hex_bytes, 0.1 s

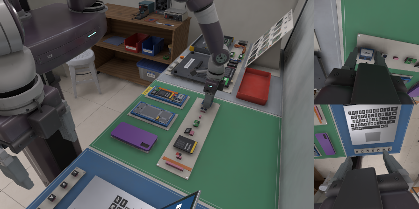R -186 296 215, 0 100 0, -37 0 -93, 94. L 242 537 689, 0 100 0, -46 0 -89, 51. Base. Camera 1362, 2 63 78, 100 -2 0

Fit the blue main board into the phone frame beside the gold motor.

8008008008008008000008008008008008008009A4800800800
